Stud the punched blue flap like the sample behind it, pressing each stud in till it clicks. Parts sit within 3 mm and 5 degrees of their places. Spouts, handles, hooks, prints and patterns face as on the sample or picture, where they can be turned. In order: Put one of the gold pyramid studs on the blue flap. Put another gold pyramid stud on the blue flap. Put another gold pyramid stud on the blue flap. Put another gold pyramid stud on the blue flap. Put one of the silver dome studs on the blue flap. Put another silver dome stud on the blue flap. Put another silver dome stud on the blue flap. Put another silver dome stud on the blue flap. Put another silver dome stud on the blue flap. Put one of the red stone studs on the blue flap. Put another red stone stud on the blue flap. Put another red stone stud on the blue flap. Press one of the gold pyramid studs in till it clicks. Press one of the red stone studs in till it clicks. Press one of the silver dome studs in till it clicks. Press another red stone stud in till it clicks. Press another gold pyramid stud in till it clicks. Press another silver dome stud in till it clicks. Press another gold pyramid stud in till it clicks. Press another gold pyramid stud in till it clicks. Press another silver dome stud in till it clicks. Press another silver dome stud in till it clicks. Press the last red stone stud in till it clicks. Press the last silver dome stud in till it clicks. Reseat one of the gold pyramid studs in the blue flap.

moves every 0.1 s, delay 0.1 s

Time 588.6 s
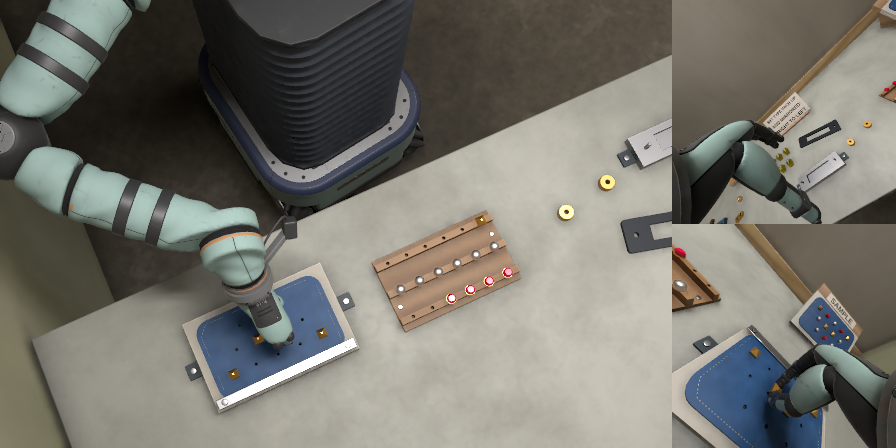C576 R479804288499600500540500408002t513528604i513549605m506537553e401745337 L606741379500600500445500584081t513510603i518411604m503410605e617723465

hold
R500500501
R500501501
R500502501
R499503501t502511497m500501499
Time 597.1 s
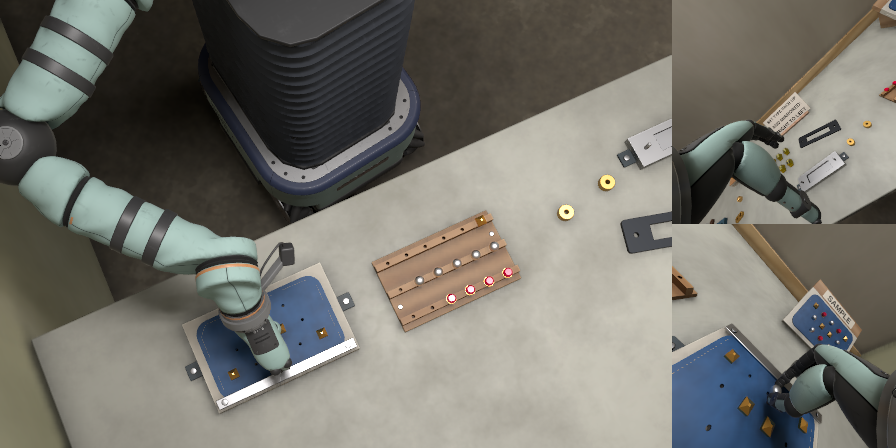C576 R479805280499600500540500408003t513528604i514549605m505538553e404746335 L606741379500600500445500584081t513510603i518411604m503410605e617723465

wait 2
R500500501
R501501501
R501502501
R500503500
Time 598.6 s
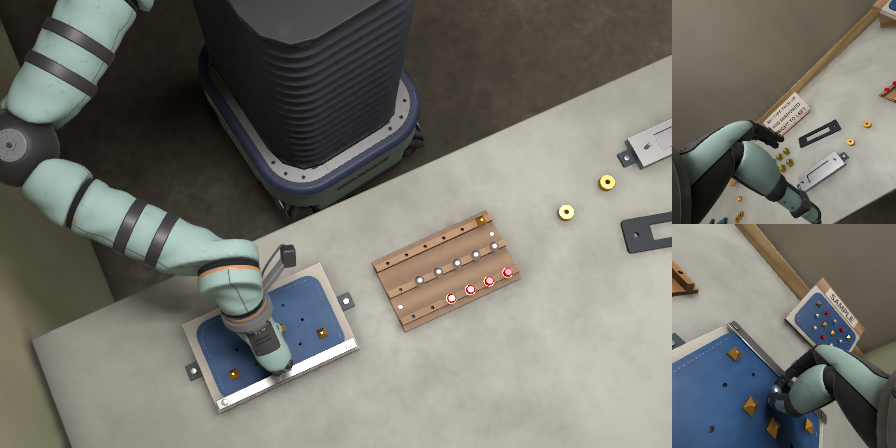C576 R479807280499600500540500408004t513527604i514549605m505538553e405747335 L606741379500600500445500584081t513510603i518411604m503410605e617723465

Rt500498500i500502500
Rt500497500i499503500
Rt500497500i499504500m500500501
Rt500499500m500500502
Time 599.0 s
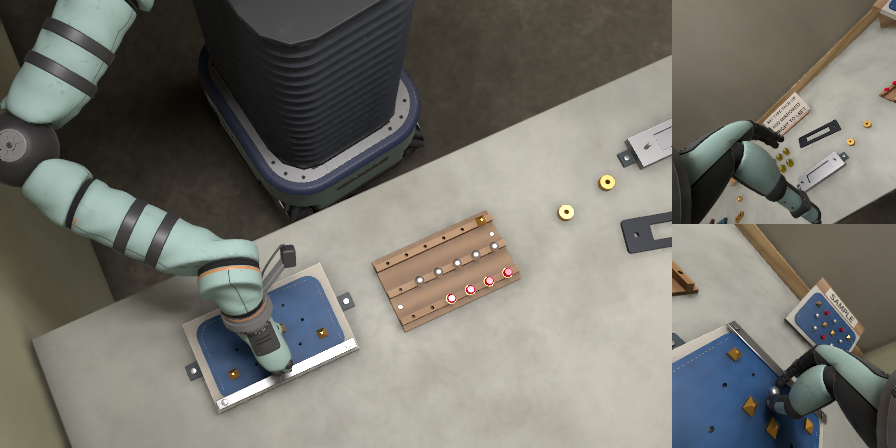C576 R479807280499600500540500408008t513524605i513552606m505538553e404747335 L606741379500600500445500584081t513510603i518411604m503410605e617723465

Rm500499506
Ri500501500m500499504
Rm500499506
R500498501
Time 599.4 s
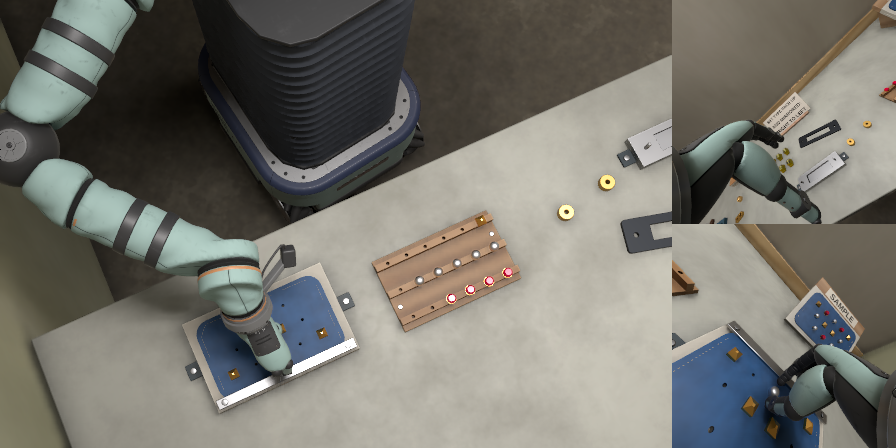C576 R479807280499600500540500408010t513523604i513555606m505537557e404747335 L606741379500600500445500584081t513510603i518411604m503410605e617723465

R500497501m500500504
R500496501
R500493501
R500489502
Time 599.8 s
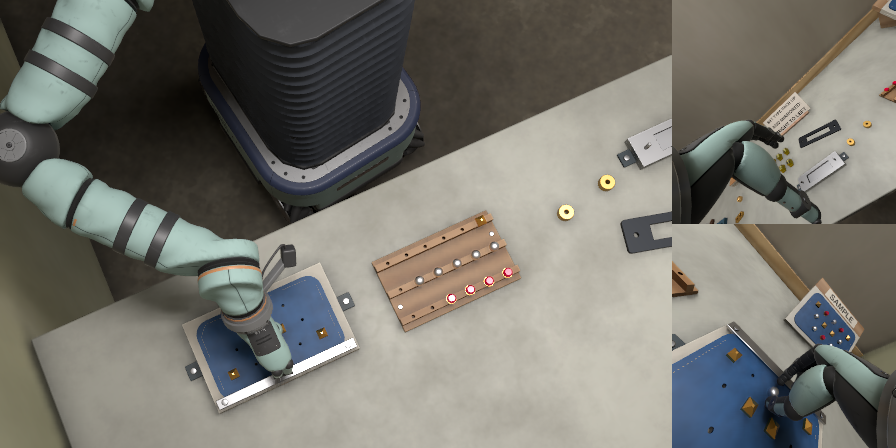C576 R479806280499600500540500408010t513523604i513555606m505536562e404747335 L606741379500600500445500584081t513510603i518411604m503410605e617723465

R506487505
R517486509
R527488514
R535492519
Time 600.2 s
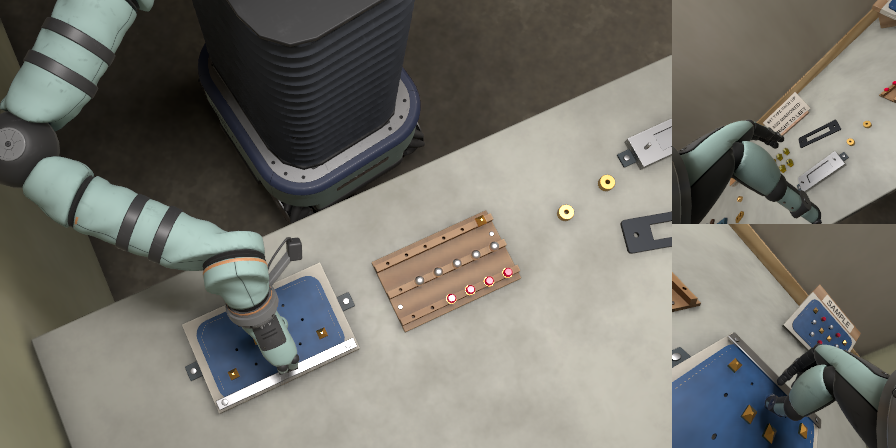C576 R482802281499600500540500408010t513523604i513555606m505536562e406746334 L605741379500600500445500584081t513510603i518411604m503410605e617723465

R540495522
R542496522
R542497522
R541498523
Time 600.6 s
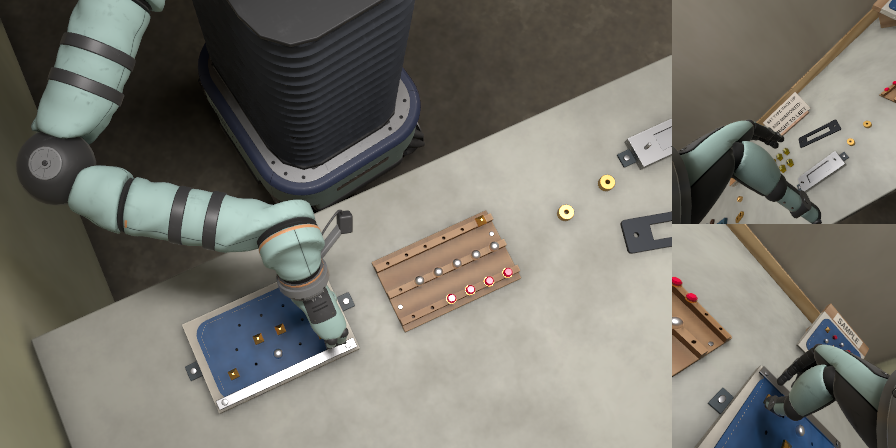C576 R499799290499600500540500408010t513523604i513555606m505536562e417750330 L606741379500600500445500584081t513510603i518411604m503410605e617723465

R541499522
R541501522e538508494
R537502520
R531504517
